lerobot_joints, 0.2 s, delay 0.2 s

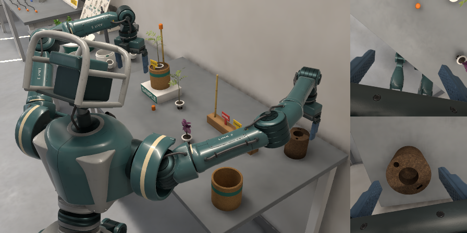R joints 117 54 -121 53 -72 93 -158, 527 -511 912, -1 0 -100, 45 89 0, 98. L joints 135 25 -114 77 -51 97 -134, 479 141 1064, 0 0 -100, 0 -100 0, 110. Torso joints 249. Base. Camera -543 -603 1675, 72 40 -57, 45 -89 -5
{"right_j1.pos": 116.5, "right_j2.pos": 53.6, "right_j3.pos": -121.1, "right_j4.pos": 52.9, "right_j5.pos": -72.1, "right_j6.pos": 92.5, "right_j7.pos": -157.6, "right_grip.pos": 89, "left_j1.pos": 134.7, "left_j2.pos": 24.8, "left_j3.pos": -114.1, "left_j4.pos": 76.8, "left_j5.pos": -50.8, "left_j6.pos": 97.2, "left_j7.pos": -134.2, "left_grip.pos": 100, "t1.pos": 249.0, "forward.pos": 0.0, "left.pos": 0.0, "turn_left.pos": 0.0}

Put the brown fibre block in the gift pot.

{"right_j1.pos": 115.1, "right_j2.pos": 54.3, "right_j3.pos": -121.1, "right_j4.pos": 53.9, "right_j5.pos": -72.3, "right_j6.pos": 90.8, "right_j7.pos": -157.2, "right_grip.pos": 89, "left_j1.pos": 134.7, "left_j2.pos": 24.8, "left_j3.pos": -114.1, "left_j4.pos": 76.8, "left_j5.pos": -50.8, "left_j6.pos": 97.2, "left_j7.pos": -134.2, "left_grip.pos": 100, "t1.pos": 249.0, "forward.pos": -0.1, "left.pos": 0.1, "turn_left.pos": 0.0}
